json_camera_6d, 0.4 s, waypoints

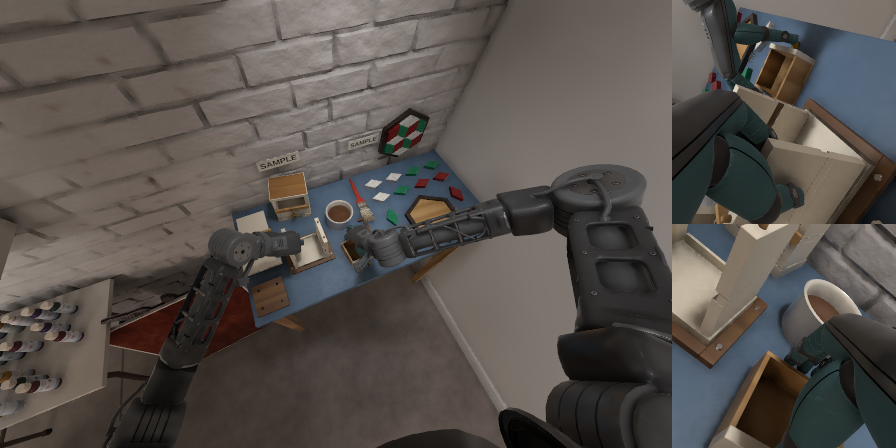R 67 86 750, 2 52 86, -47 -75 47, 96, tips 15 -11 123, 21 104 125, 4 105 125, -12 105 122. L -142 74 691, -11 12 99, -98 13 -12, 5, tips 18 -36 124, 21 -57 126, 5 -55 125, -12 -51 122. Camera 737, 0 -48 -88
{"right": {"position": [0.067, 0.086, 0.750], "rotation": [-0.884, 0.408, -0.227, -0.467, -0.752, 0.466], "gripper": 0.096, "thumb": [0.015, -0.011, 0.123], "index": [0.021, 0.104, 0.125], "middle": [0.004, 0.105, 0.125], "ring": [-0.012, 0.105, 0.122]}, "left": {"position": [-0.142, 0.074, 0.691], "rotation": [0.140, 0.985, -0.102, -0.984, 0.127, -0.125], "gripper": 0.005, "thumb": [0.018, -0.036, 0.124], "index": [0.021, -0.057, 0.126], "middle": [0.005, -0.055, 0.125], "ring": [-0.012, -0.051, 0.122]}}

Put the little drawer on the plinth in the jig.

{"right": {"position": [0.068, 0.086, 0.750], "rotation": [-0.884, 0.409, -0.227, -0.467, -0.751, 0.466], "gripper": 0.096, "thumb": [0.015, -0.011, 0.123], "index": [0.021, 0.105, 0.125], "middle": [0.004, 0.105, 0.125], "ring": [-0.012, 0.105, 0.122]}, "left": {"position": [-0.142, 0.083, 0.703], "rotation": [0.141, 0.984, -0.108, -0.984, 0.126, -0.127], "gripper": 0.000, "thumb": [0.021, -0.079, 0.099], "index": [0.019, -0.029, 0.111], "middle": [0.005, -0.044, 0.119], "ring": [-0.011, -0.044, 0.119]}}
